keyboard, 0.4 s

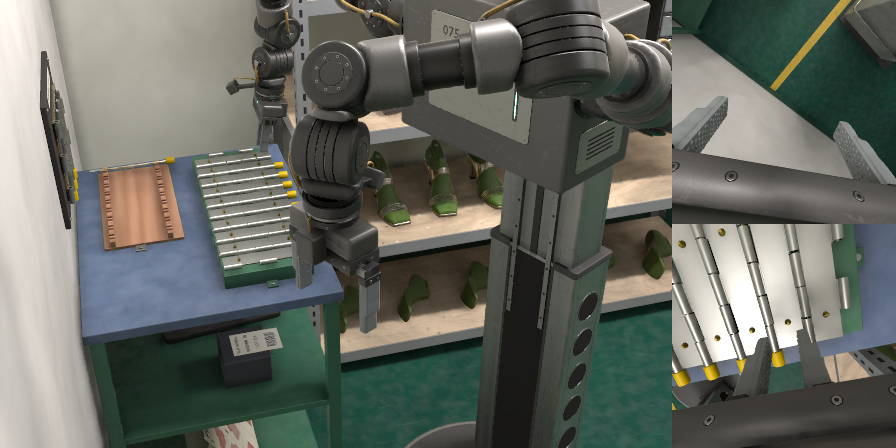R -196 1011 1941, -17 98 -4, -25 0 97, 27. L -16 690 908, 0 100 0, 66 0 -75, 110. Base. Camera 1105, -1 54 84, 100 2 0

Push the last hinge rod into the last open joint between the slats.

R> a114 r8 w25
